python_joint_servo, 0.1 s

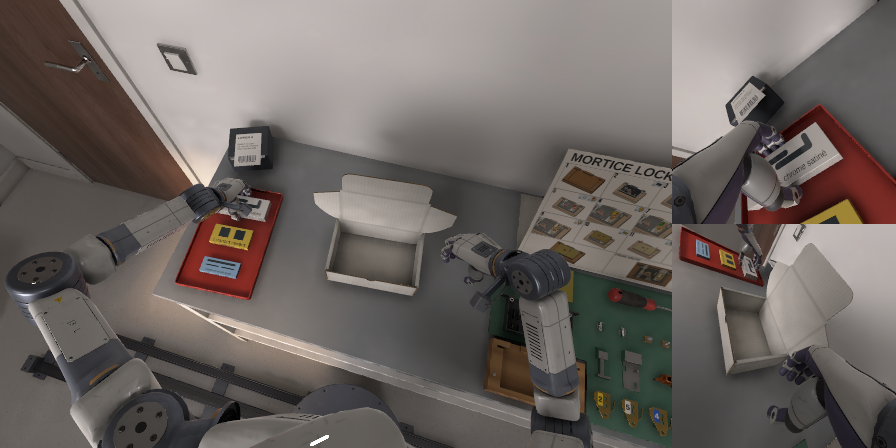R joints 19 30 -10 121 51 -93 -11, 478 -187 147, 0 0 -100, 71 71 0, 47, tips 15 16 124, 21 78 125, 4 77 125, -13 78 122, -27 80 109. L joints 68 63 -96 86 53 -32 44, 600 398 21, 0 0 -100, -100 2 0, 57, tips 15 -11 124, 21 -84 125, 4 -84 125, -12 -84 121, -27 -83 109. Torso joints 777. Base. Camera 162 -5 946, 42 12 -90, 20 -98 -4
right.servo_j([0.328, 0.517, -0.179, 2.117, 0.887, -1.619, -0.200])
right.gripper.move(0.047)
right.move_thumb(0.015, 0.016, 0.124)
right.move_index(0.021, 0.078, 0.125)
right.move_middle(0.004, 0.077, 0.125)
right.move_ring(-0.013, 0.078, 0.122)
right.move_little(-0.027, 0.080, 0.109)
left.servo_j([1.190, 1.098, -1.683, 1.494, 0.930, -0.563, 0.770])
left.gripper.move(0.057)
left.move_thumb(0.015, -0.011, 0.124)
left.move_index(0.021, -0.084, 0.125)
left.move_middle(0.004, -0.084, 0.125)
left.move_ring(-0.012, -0.084, 0.121)
left.move_little(-0.027, -0.083, 0.109)
torso.move(0.777)
base.move(0.000, 0.000, 0.000)

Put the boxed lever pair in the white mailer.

right.move_thumb(0.015, 0.015, 0.124)
right.move_ring(-0.013, 0.079, 0.122)
left.gripper.move(0.040)
left.move_thumb(0.015, -0.013, 0.124)
left.move_index(0.021, -0.080, 0.125)
left.move_middle(0.004, -0.081, 0.125)
left.move_ring(-0.012, -0.079, 0.121)
left.move_little(-0.027, -0.081, 0.109)
